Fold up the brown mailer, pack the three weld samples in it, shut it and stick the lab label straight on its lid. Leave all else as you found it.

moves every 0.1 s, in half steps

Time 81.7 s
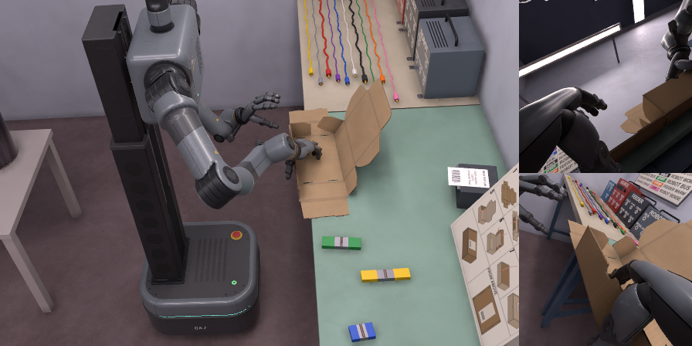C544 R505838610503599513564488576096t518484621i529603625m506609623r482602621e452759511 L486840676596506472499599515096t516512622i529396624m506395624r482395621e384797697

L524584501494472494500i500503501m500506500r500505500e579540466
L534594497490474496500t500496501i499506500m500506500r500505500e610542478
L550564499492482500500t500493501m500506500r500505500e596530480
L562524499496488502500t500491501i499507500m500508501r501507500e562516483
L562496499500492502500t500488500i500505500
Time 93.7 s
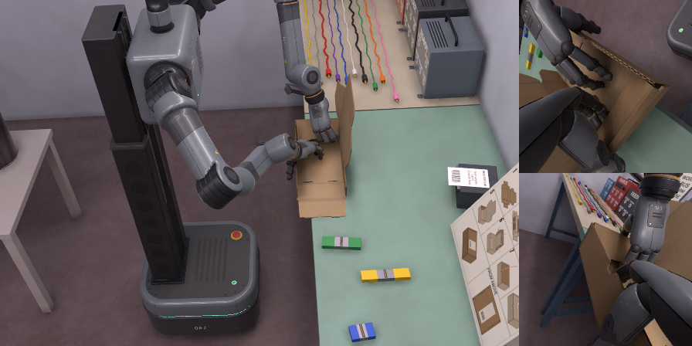C544 R506838610503599513565488575096t517484621i529604624m506614622r482605620e452759511 L530830640545582535504459591058t517494624i527418625m506421623r485425621e492708693

Lt500493500i500506500m500506501r500502500e502510504
L506514508t501491500i499507500m500507501r500503500
L506514510t501490500i499508499m500507500
L506512512t501488500i499509499m500508500r500503500e502510506
L506510514t501487500i499509499e500510512
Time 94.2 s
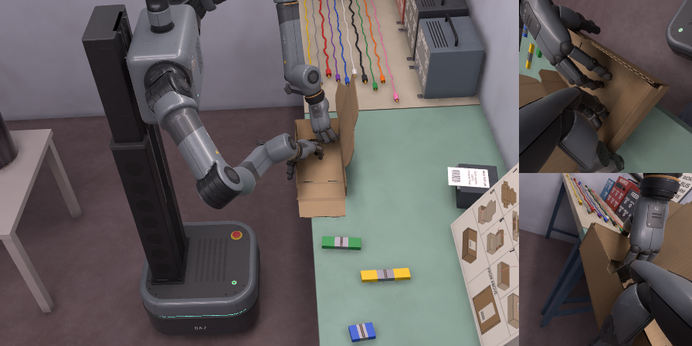C544 R506838610503599513564488576096t517485621i529604624m506614622r482605620e453759511 L530830640545582535504459591054t517491624i527419625m506422624r485428621e492709695

L506510516t501486499i499511499m500510499r500502500e500508510
L506508516t501486499i499513499m500511499e500508506
Rt500498499i500502499m500497500r499506499 L506508514e500508506
Ri501506497 L506506514t501487499i499515498m500513498e498506512
L506504514e498506512
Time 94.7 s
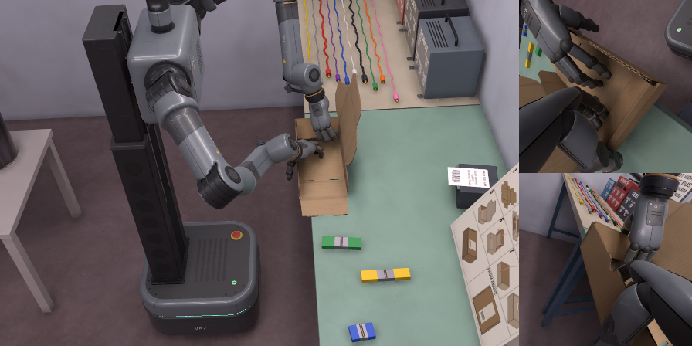C544 R506839610502599513564489576096t517483620i529608623m506619620r482611619e453759511 L530830642544582535504459591050t517488623i527419625m506422625r485430621e492711699

Rt500499499i501505497m500493502r500502499 L504502512t501485499i499516497m500513497e498504510
Ri500504497m500490503 L504502510500498500500e496508520
Ri500504496m500488503 L502504506490500492500t500484499i499518497m500514497e489534554
Rm500486504 L500504506480502486500
Ri500502496m500484504r500498501 L502506508476502483500t502482499i499519497
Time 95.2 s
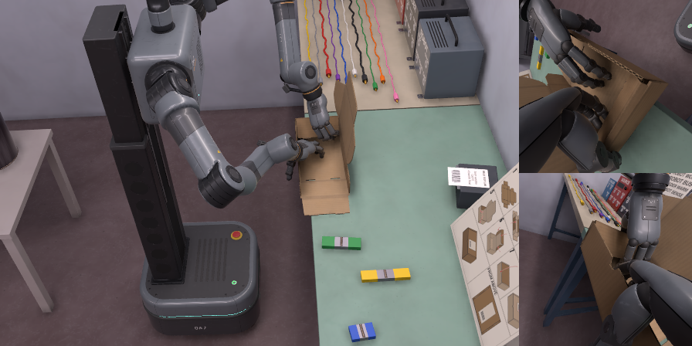C544 R506839610501599513564489576096t517482619i530612619m506620619r481613618e453759512 L530830643550582527503468595048t515486623i527420625m506423625r485430621e489718711

Ri500501499m500483504 L502506508476502481500
Ri500499502m500481505r500498501 L502504506474502481500t504482498i499519497m500515496
Ri500498503m500481505r500498501 L504502506476502481500
Rm500480505 Lt503483497i499518496m500515495
Ri500498501m500479505r500498501 L506496504496500494500t502482497i499518496
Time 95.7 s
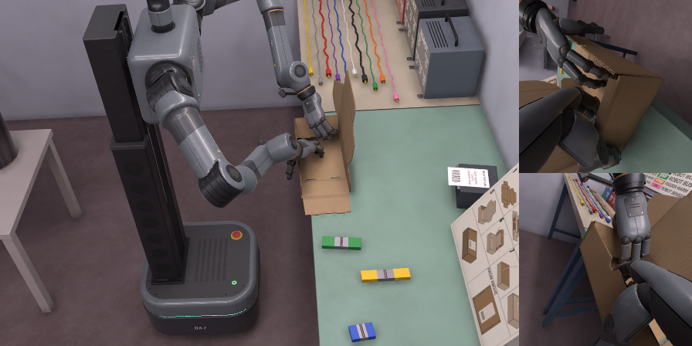C544 R506839611501599513564489576096t517482619i530612621m506618620r482612618e453759512 L530831644561579512502484599041t517482623i526424625m506426625r485430621e478736728

Rm500478505r500498501 Lt502481497
Rm500477505 Lt502480496i499518496m500515495
Rm500477505 L506494502494500496500t502479496
Rm500476505r500499500 L506496502484500490500t502478496i499519496
Rr500500499 L506498502476502483500t502477495i499519495m500516494
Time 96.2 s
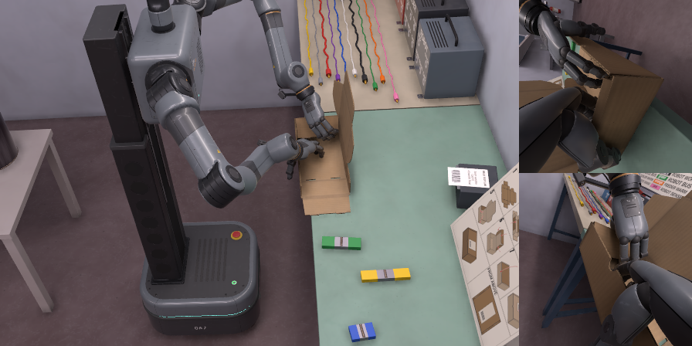C544 R506838610502599513563489576096t517483619i530611621m506615621r482610619e453759511 L530832643564577506502490599041t517482624i526424625m506426625r485430621e475740731

Rm500476504r500501499 L504498502472504479500t503476495i499520495
Rm500476504 L506500506474502479500t504475495
Rm500476504 L506502506484500484500t505473494i499520495
Rm500476504 L508500504494500488500
L508496500496500490500t506468490i498529492m500526491r500505500
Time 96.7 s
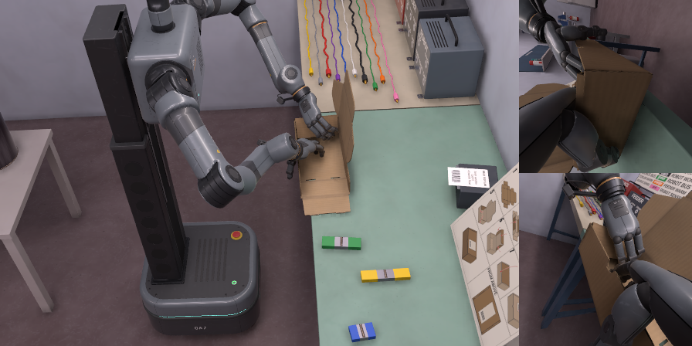C544 R506838611502599514563488576096t517483619i530611621m506613622r482611618e453759511 L530832644572570496504502600037t516480623i526425624m506426625r485430621e460758738

Rm500476504 L506496500496498490500r501509500
Rm500475504 L504498498496498486500
L504498496496498482500
L504502496496500480500
L506510500496498482500t508472492i499519494m500517492
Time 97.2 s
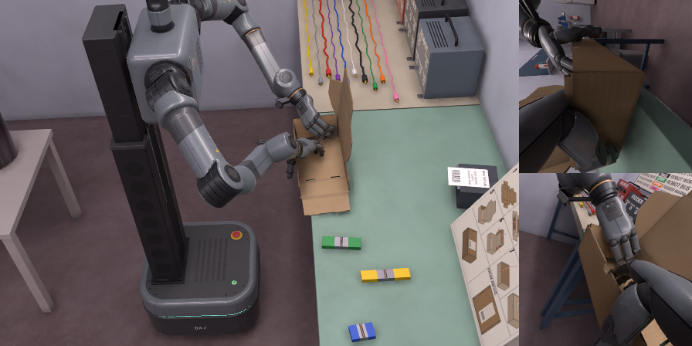C544 R506837611503599514563488576096t517483619i530611621m506613622r482611618e453759511 L530832644579561495504503600030t514479623i525432624m506433626r486439621e453766738

L508512502498498486500t507479495i499515496m500514493
Rm500475503 L508514502t504484496i499512497m500510496
L508516502t503489498i499510498m500509497
Lt503493499i499509498m500508497
R498524494 L502518500t501496499i499509498
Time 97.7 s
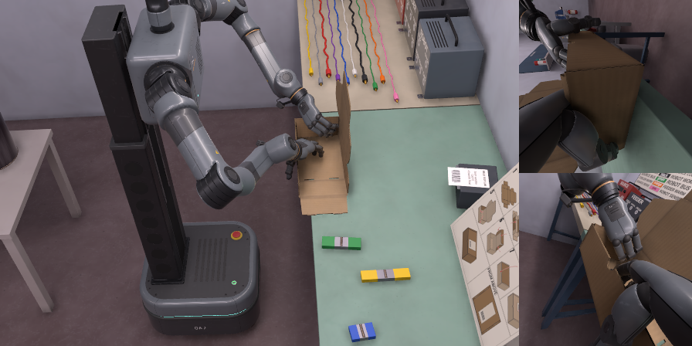C544 R506838610502599514563488576096t517483619i530611621m506608622r482611618e453759511 L532832646580560499501502600020t517474622i525435623m506439623r486439621e453766738

Rm500480503 Lt500496500i499507500m500506500r501506500
R498524494492502510500m500481503 L490520494t500499500i500505500m500505500
Rm500482503 Lt500501501m500504500
Rm500483503 Lt500502501i500501500m500502500
Rm500484503 Lt500503501
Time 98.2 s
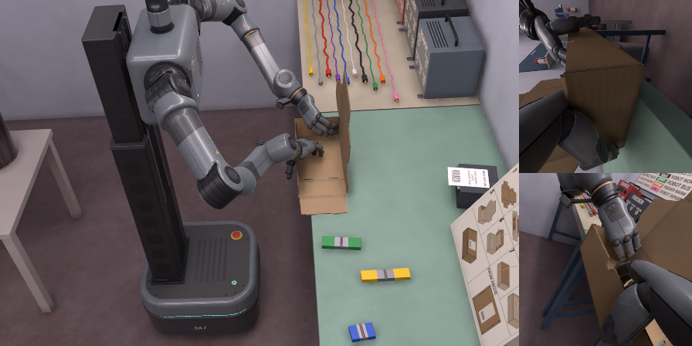C544 R506838610502599514563488577096t517483619i530611621m506607623r482611618e453759511 L532832646581559499500502600019t517475623i525438624m506441625r487445621e452767739

Rm500485503 Lt500504500i500499500
Rm500486503
Rm500487503 Lm500501500
R500524492 L492520492
Rm500488503 Lt500501500
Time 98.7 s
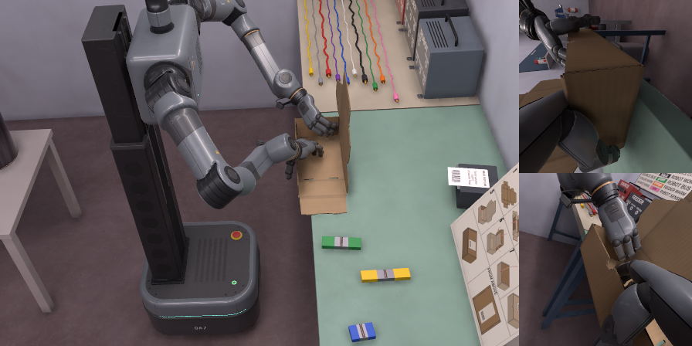C544 R506838610502599514563488577096t517483619i530611621m506608623r482611618e453759511 L532832646581559499500502600023t517479623i525437624m506441625r487445621e452767738

Rm500489503
R500524494
R500518494m500490503 L492518494496510496500
R500482494m500490503 L490512494496510504500t500502501i500497501m500497500r500495501
R502436496m500490503 L490504498496508514500t500505501i501490501m500487500r499486501
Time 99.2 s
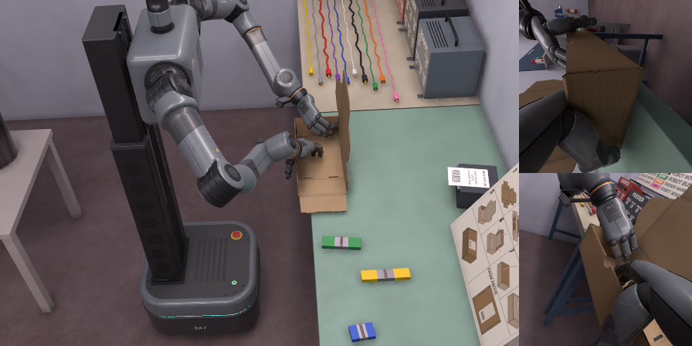C544 R505834609500599512564491576096t517483619i530611621m506602625r482611618e453757511 L531833647577564499501501600027t517481623i525435625m506439625r486442621e454764739

R504402500m500495501 L492492498494508520500t500507500i501485500m500482500r498482500
R502396494498502504500t500499500i500501500m500509498r500501500 L494482498494504522500i501486499m500485499r498481499
R500428478504512506500t500493497i501506496m500515494r499507496 L496480504498502524500t500504500i501490499m500490499r499487499
R499466462512524508500t500488495i501511492m500518491r499509494 L496480504500502524500t500497500i500498499m500499499r500497500
R501490452516530512500t500488492i501512491m500517490r499512491 L496470504501502528500t500502500i500496500m500496500r500496500
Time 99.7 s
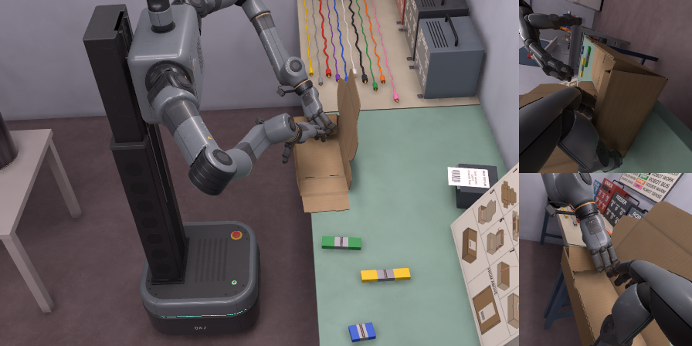C544 R506816605497599516571491570096t517477617i530616618m506613620r481617615e450741505 L529830647562578495503504600050t517487623i527418624m506422624r485421621e463749739

R503500448518532512500t500492493m500512492 L496456506501500532500t500507500i501491500m500491500r499491500
R503504448518532510500 L494446506501500536500i501489500
R501504446518532510500 L492442504503500536500i500496500
R499504446518532512500 L492442502503500536500i500502500
R499504446516532512500 L492446494503500536500t500502500i500503500m500498500r500499500
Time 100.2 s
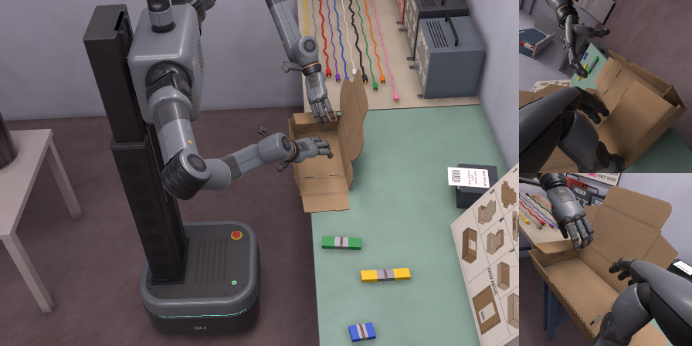C544 R506816591495594534589490543096t516469610i531624611m506625612r480625609e435738500 L526817647535594495503504600065t517493624i527411624m506413624r484413621e474719732

R501504448516532510500 L495464464503500532500t500506500i500497500m500495500r500495500
R501504448518532510500 L496488428503500528500
R499506448518532512500 L498510414502500522500m500496500
R501506448518532512500 L498528418502500516500
R503508454518532510500 L497560450502500510500
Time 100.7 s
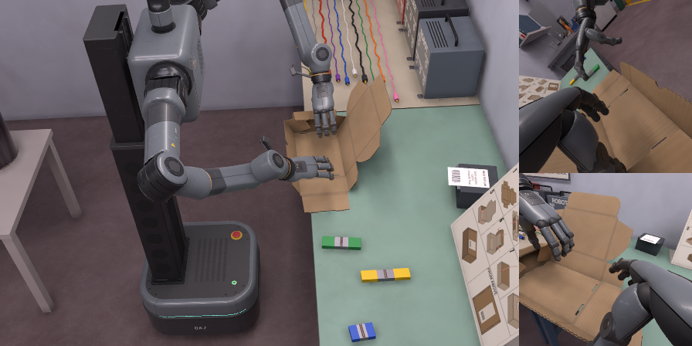C544 R506816578498586550599494513096t517469610i531624611m506625612r480625609e422737498 L524814630512599497502503600076t516500623i528408624m506408624r483408621e486710713

R509512458516530510500t500497498i500502498m500503498r500502498 L498592484
R533524465514516508500t500495497i501504496m500505496r500504496 L498608506
R506502504500500500500 L506504504500500500500t504504500i500503500m500504500r500503500 B500500500
Rm500502498r500503498 L512502506
Lt505500501m500503500
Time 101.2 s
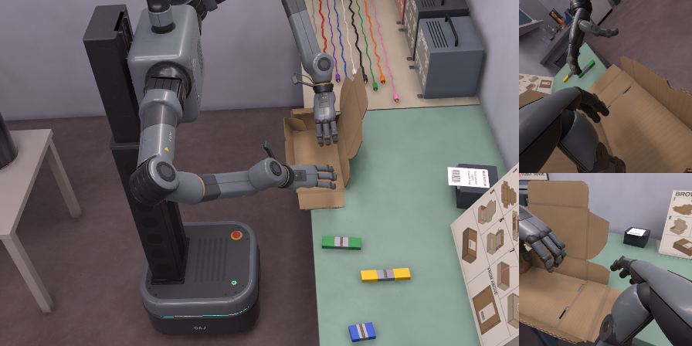C544 R508818573502583556600497501096t516464607i532628607m506630609r480629605e417739498 L525821626510599502502498600070t517497623i528410624m506411624r484410621e490711704

Lt501499500
L494494500t499499500
R492498498500500500500 Lt499499500
hold
hold
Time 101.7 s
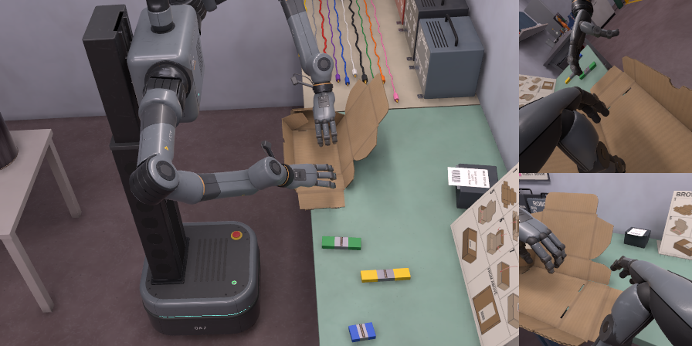C544 R507817573501583556600497501096t516464607i532628607m506630609r480630605e417739498 L525821626511599499502501600068t517496623i527411624m506411624r484411621e490715707

hold
hold
R514526498506510498500 L482494504498484502500t500504500i500497500m500496500r500496500
R530552493512520494500 L468492509496468504500t500510500i501491500m500490500r499491500
R536564493516524494500 L464492511494462504500t500514499i501487500m500485500r499486500
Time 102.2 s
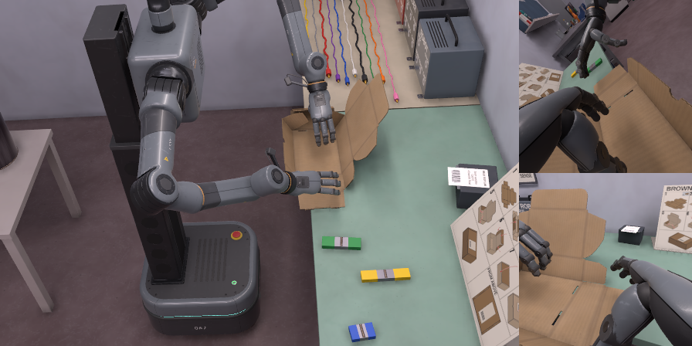C544 R511823572507580559600496494096t516464607i532628607m506630609r480630605e415750500 L522820627509600499491502600076t517499624i528407624m506407624r483407621e488715711

R534558493514522494500 L464492511494462504500t500516497i502484498m500483499r499487499
R520538496508514496500 L464494509494462506500t500513496i501487496m500486497r499487497
R506514498 L464492507494464506500i501493497r499491498
L464490505494464504500
L466490503494462504500i500496498m500499500
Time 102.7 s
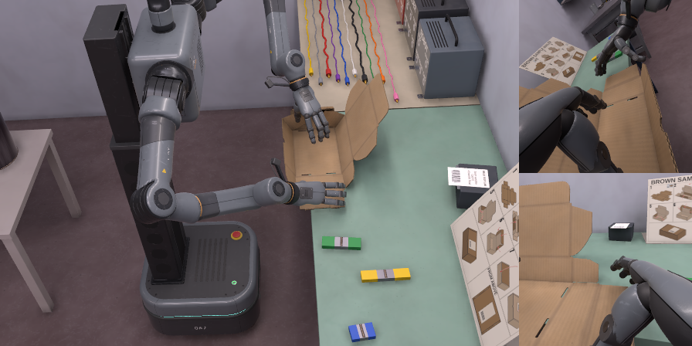C544 R515831571516576563598494483096t516464607i532628607m506630609r480630605e411765505 L512817629506600496456507590096t517517620i529393623m506388622r482389619e482720724

L468492503494462504500
L468492503494464504500
L470490501494464504500e490518514
L472490499494462504500
L472490497494462504500
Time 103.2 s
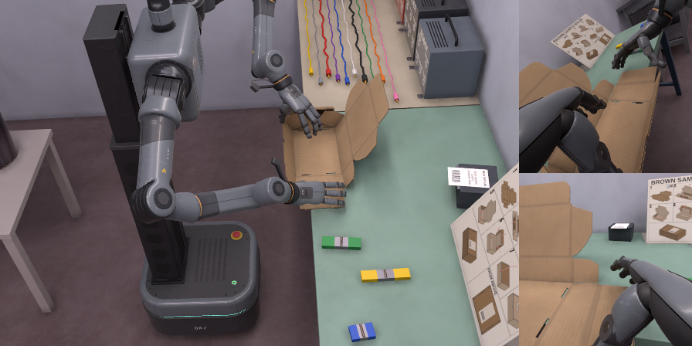C544 R515831571516576563598494483096t516464607i532628607m506630609r480630605e410765505 L503814629504600491425509565096t517517619i529392623m506388622r482388619e478727729

L472490497496464506500
L478492493496464504500
L484496488498464502500
L488500482498462502500e527530465
L492502480500462500500e533530453
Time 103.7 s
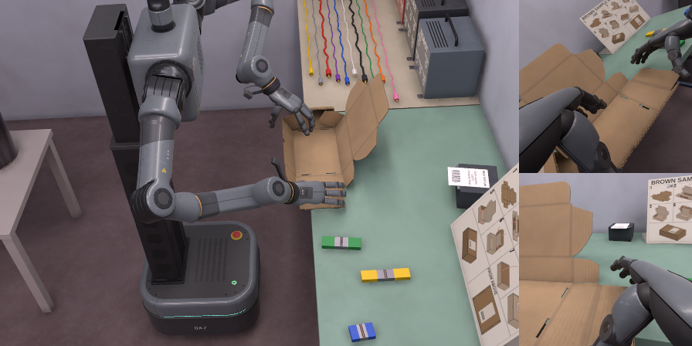C544 R515831571516576563598494483096t516464607i532628607m506630609r480630605e410765505 L498813626504599489406508534096t517517619i529392623m506388622r482388619e481734726

L493502478500462500500e533532449
L497502478500462500500
L499502478502462500500
L499510478502466500500
L500546486500478500500e511544456
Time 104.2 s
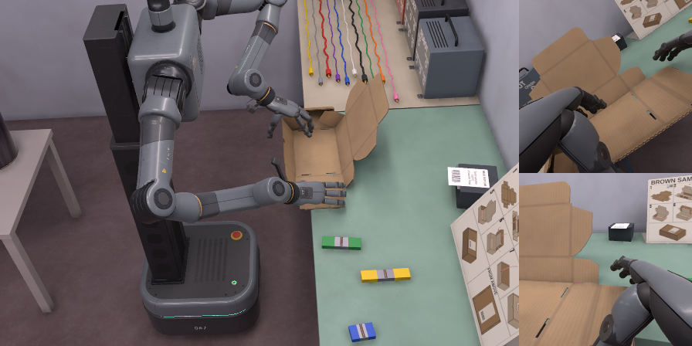C544 R515831571516576563598494483096t516464607i532628607m506630609r480630605e410765505 L498815620507599491400507501096t517517619i529392623m506388622r482388619e488744711

L502582494e501546468
L508592498500498498500e496546480
L512580500e494538486
L516552502
L518528502
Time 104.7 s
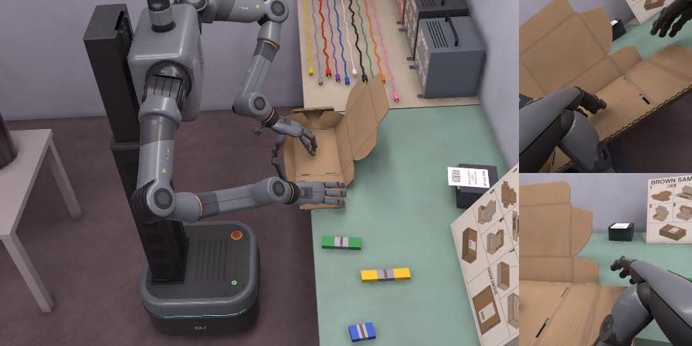C544 R515831571516576563598494483096t516464607i532628607m506630609r480630605e410765505 L501835620508599491400508499096t517517619i529392623m506388622r482388619e488754706

L512522500
L504524500500504500500
L500516510500516500500
L498510520500530502500
L501508524500538504500m500502501e497458540
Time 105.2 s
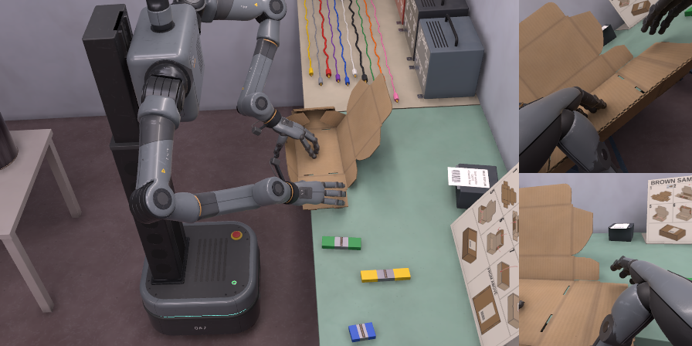C544 R515831571516576563598494483096t516464607i532628607m506630609r480630605e410765505 L502838622508599490401510514096t517518619i529392623m506386621r482388619e487753709

L503508524500540504500e495458538
L505508524500538504500m500503501e491462538
L505508524502538506500e489462538
L505506522502540506500e489462534
L507508522500540506500m500504502e489466528
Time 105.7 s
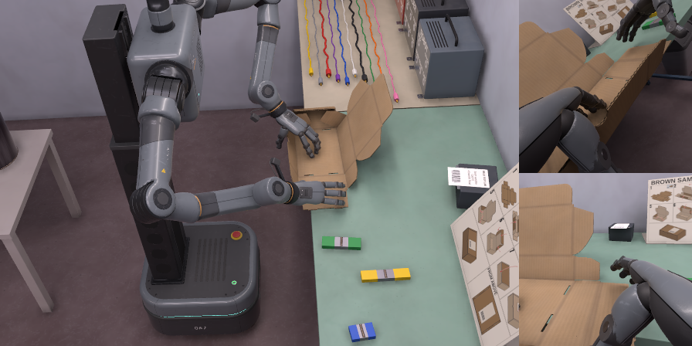C544 R515831572516576563598494483096t516464607i532628607m506630609r480630605e410765505 L503838628505599489413510549096t517518619i529392623m506386621r482388619e484743719

L509508522500540506500e489470524
L510508522502540506500e489470524
L512508520502538504500m500505503e490480516
L510508518502536506500
L506508512502524506500
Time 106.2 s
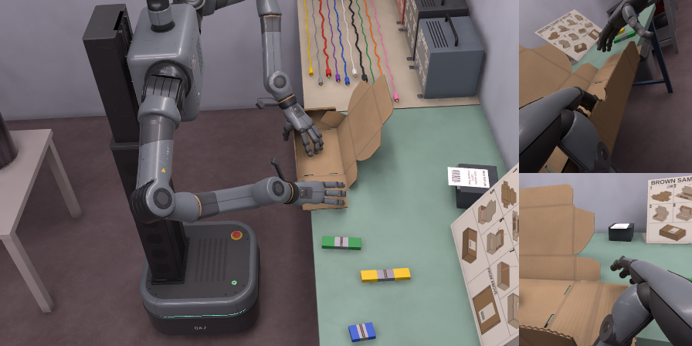C544 R515831572516576563598494483096t516464607i532628607m506630609r480630605e410765505 L506837633502599488434510575096t517518619i529392623m506387622r482388619e481737725

Lm500505502
hold
Lm500506502
R502500502500502500500i500501499r500499501
R506502510500516502500t500502501i500499500m500499500 L498512500
R508502520498530506500i500499501m500498502r500498502e481550528 L498516500
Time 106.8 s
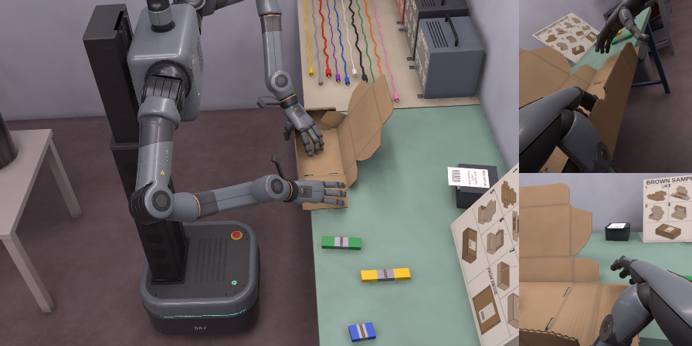C544 R516831572518576563598494479096t516464607i532629607m506630609r480629605e409767507 L506837633502599488435511575096t517518619i529392623m506388622r482388619e480737726

R513502522496536506500t500504503i500496504m500496504r500496503e485558534 L498518500
R523500521498532506500t500499500i500500501m500501500r500500499e497556538 L498520500
R540500519498522506500e527544529 Lm500506502
R558498519498512506500t501500500i500498502m500496503r500498502e554528517 Lt499500499
R561500523500500504500i499495504e564516507
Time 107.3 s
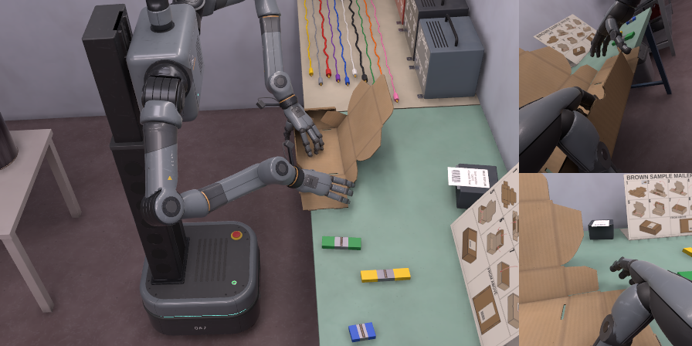C544 R525830578528578556590499456096t516464608i531626610m506627612r480627607e413780514 L506838633503599487435512575096t517518619i529392623m506388621r482388619e480739727

R551502529502488502500t501502501e560504503
R529504527502480502500t500508506i500499500m500500499r500496503e548486491 L498518502
R512502520502476502500t500516510i500496501m500499499 Lm500506503
R504500514504476502500t500526514i500490504m500495500 Lt500500501
R502500512504476502500t500526513i500488506m500493503r500497503
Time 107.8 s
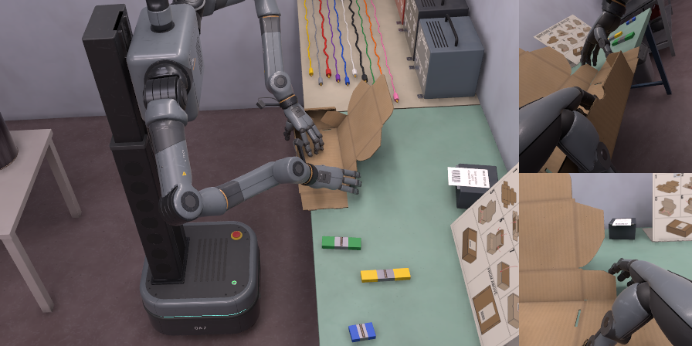C544 R530830584517577561596501472096t516478616i531620613m506622613r480622611e426776512 L506838633503599487435512575096t516518619i529392623m506388621r482388619e479739727

R500502514502476504500t500518508i500491505m500495502 Lm500507503
R500502512502478504500t501512504i500494502
R500500506t501519502i499484507m500487507r501495503
R498498500t502522501i499483508m500487508r501490506
R496498500500502500500t502520500i499485507m500488507r501488507 Lt501500500
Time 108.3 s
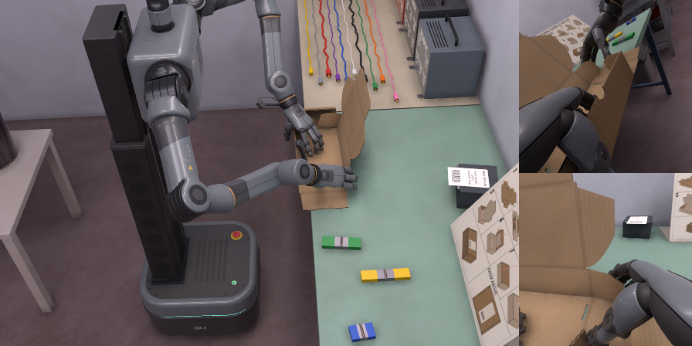C544 R529830587507577564599503486076t516511625i529600623m506607622r481614617e432769508 L506838633503599486435513575096t516518619i529392623m506388622r482388619e479739727

R494498498500504500500t501516500i499486505m500489504r501490505
R494500498500504502500t501514501i499487504m500489503r501490503
R496500498500504500500t500502502i500494503m500494502r501492501
R496500498500504500500t500497499i500493500m500492500r501491500
R494498498t499472497i501510497m500501499r500498500
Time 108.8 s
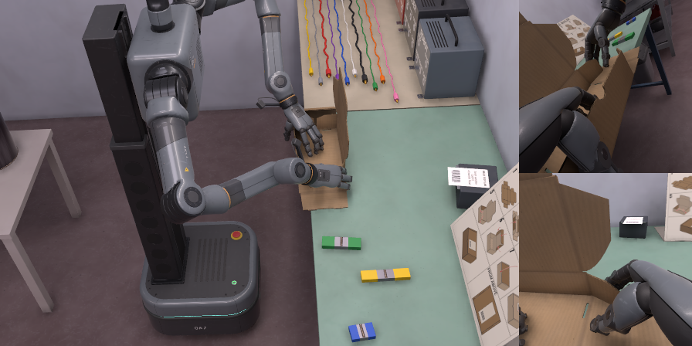C544 R527829586509576564598503483054t517521626i527590627m506594625r483599621e428770508 L506838633503599486435513575096t518518619i529392623m506388622r482388619e479739727

R496498498500502502500t500482499i501506499m500499500r500495500 Lt499500500
R496498500500504500500t500481498i500505498m500502500r500497500
R496500502500502500500
R498502502i500499499 Lm500508504
R498502502i500498499
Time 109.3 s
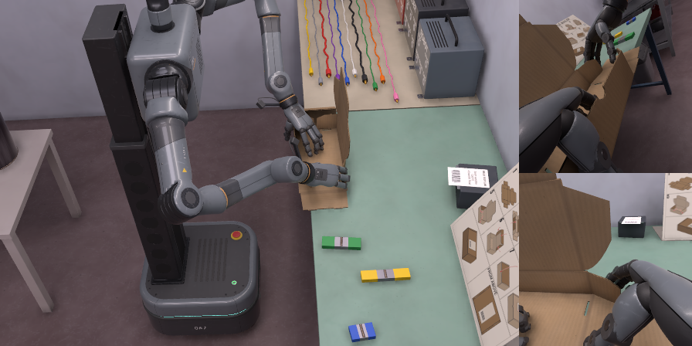C544 R526828587510577564598503481082t517498624i528598624m506596625r483596621e427770508 L506838633503599486435513575096t517518619i529392623m506388622r482388619e479739727

R498502504500498500500
R498500504i500496500
R500500504500498502500t500502500m500497500r500497500
R500502506t500504500m500495500r500495500
R500502508500498500500t500504500i500498501r500495500
